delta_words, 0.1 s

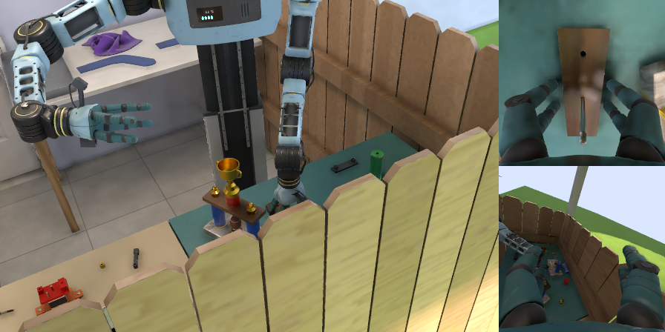R -270 538 843, 100 7 -2, 0 -35 -94, 112, tips 19 -66 131, 19 66 131, -19 66 131, -19 -66 131. L 42 1020 1031, 0 100 0, -85 0 -52, 68, tips 19 43 131, 19 -42 131, -19 -42 131, -19 42 131. Base. Camera 1035, -5 62 78, 100 8 0

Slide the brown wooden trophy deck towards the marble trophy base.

R right 0 L right 0 close 12t500492500i500508500m500508500r500495500 B500500500
